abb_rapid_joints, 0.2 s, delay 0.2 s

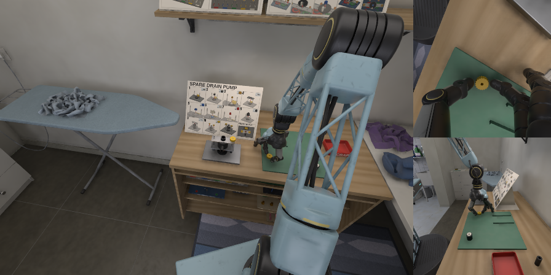R joints 35 39 7 112 -9 29 -28, 587 -300 830, 0 0 -100, 99 11 0, 34, tips 0 -30 174, 30 95 176, 0 27 177, -30 95 176. Torso joints 485. Camera 19 184 1638, 68 -17 -71, -24 -97 0
MoveAbsJ [35.0,38.7,6.7,112.4,-8.6,29.5,-28.4], vmax, fine, tool0;
g_MoveTo 33.5;
Set_thumb [0.0,-29.5,174.4];
Set_index [30.3,95.1,175.8];
Set_middle [0.0,27.3,176.8];
Set_ring [-30.3,95.0,175.8];
Set_torso [484.8];

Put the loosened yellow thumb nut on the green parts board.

MoveAbsJ [35.4,36.5,7.1,112.5,-8.1,31.5,-28.6], vmax, fine, tool0;
g_MoveTo 33.3;
Set_thumb [0.0,-28.7,175.1];
Set_index [30.3,121.6,159.3];
Set_middle [0.0,23.7,176.4];
Set_ring [-30.3,121.5,159.3];
